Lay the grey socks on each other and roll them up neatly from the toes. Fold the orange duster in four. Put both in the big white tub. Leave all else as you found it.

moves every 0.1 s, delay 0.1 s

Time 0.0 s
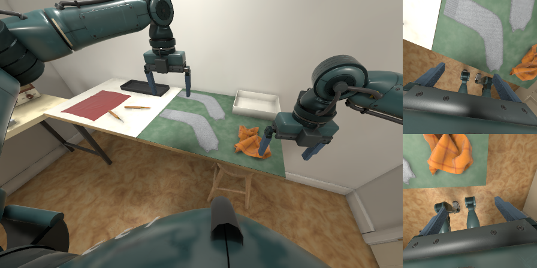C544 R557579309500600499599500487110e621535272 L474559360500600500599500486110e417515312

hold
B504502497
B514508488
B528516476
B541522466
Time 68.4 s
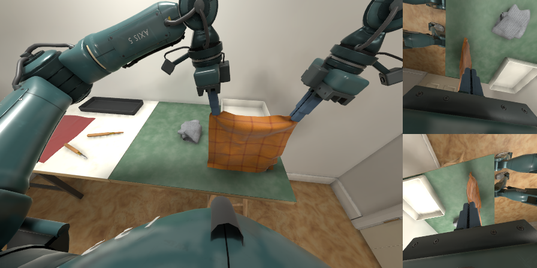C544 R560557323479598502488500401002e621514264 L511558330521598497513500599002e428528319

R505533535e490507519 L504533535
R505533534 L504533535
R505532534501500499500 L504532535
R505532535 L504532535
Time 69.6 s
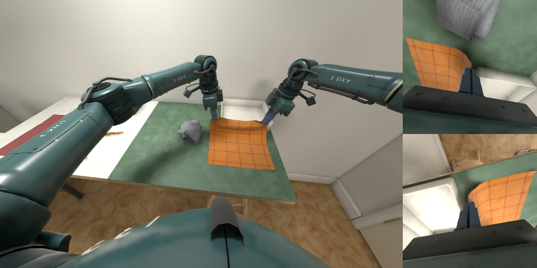C544 R565591361479598503487501401002e604530289 L515592367521598497513500599002e445543321

hold
hold
L501499500
L501498500
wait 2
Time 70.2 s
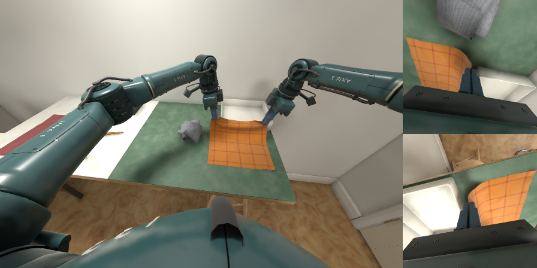C544 R565591361479598503487501401002e604529289 L516591367521598497513500599002e446543321

hold
R499499488502489497500 L499500489503511502500
R498499477505477494500 L498499477507523504500
R498498472507472494500 L497498472509529505500
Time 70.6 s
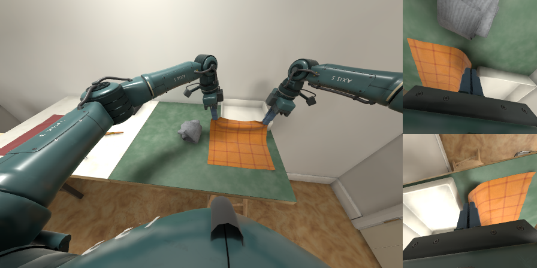C544 R565591357482598503498503400002e607528286 L515591364519598498524497597002e442543321

R498499472507472494500e517491482 L497499472509529505500
R498499472507472494500 L497499473508529505500
R497498472507472494500 L497499473508528504500
R497501471508476496500 L498501471509524502500
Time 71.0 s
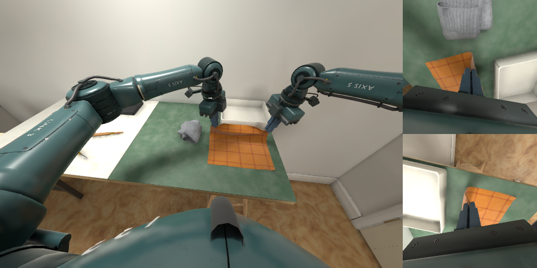C544 R564590346488599508539512409002e614526279 L514590352513599505563488577002e436542321

R497503470509481499500 L497503470510519498500
R496507467512489504500 L496507468511511493500
R495511466514496508500 L496511466511504488500
R495514469512500509500 L497514468509500488500
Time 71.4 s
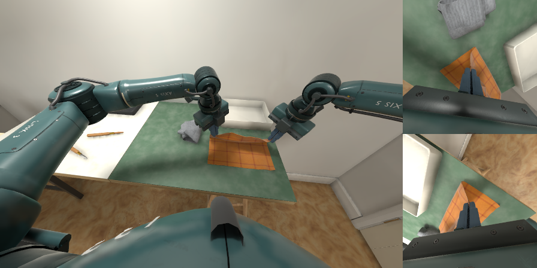C544 R563592334486597519559524423002e622527269 L513592341519597515577476559002e428543319

R496516475510500508500 L497516474507500490500
R497518480508500506500 L497518480505500492500
R498519484506500505500 L498519484504500493500
R498519485505500505500 L498520486504500494500
